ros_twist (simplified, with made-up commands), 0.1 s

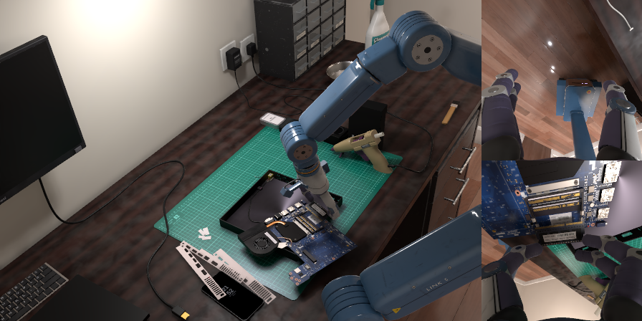R 560 -284 67, -26 -9 -96, 33 -94 0, 50, tips 0 -36 133, 12 36 132, -12 26 129. L 659 226 129, 0 0 -100, 0 -100 0, 126, tips 0 75 145, 12 -74 147, -12 -74 147. Camera 810 625 958, -5 -79 -61, -98 14 -10

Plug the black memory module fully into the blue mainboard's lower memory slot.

right_twist: {linear: {x: 0.000, y: 0.000, z: 0.000}, angular: {x: 0.00, y: 0.00, z: 0.00}}
right_gripper: {position: 0.035}
right_thumb: {thumb_x: 0.000, thumb_y: 0.000, thumb_z: 0.000}
right_index: {index_x: 0.000, index_y: 0.000, index_z: 0.000}
right_middle: {middle_x: 0.000, middle_y: 0.000, middle_z: 0.000}
left_twist: {linear: {x: 0.000, y: 0.000, z: 0.000}, angular: {x: 0.00, y: 0.00, z: 0.00}}
left_gripper: {position: 0.126}
left_thumb: {thumb_x: 0.000, thumb_y: 0.000, thumb_z: 0.000}
left_index: {index_x: 0.000, index_y: 0.000, index_z: 0.000}
left_middle: {middle_x: 0.000, middle_y: 0.000, middle_z: 0.000}
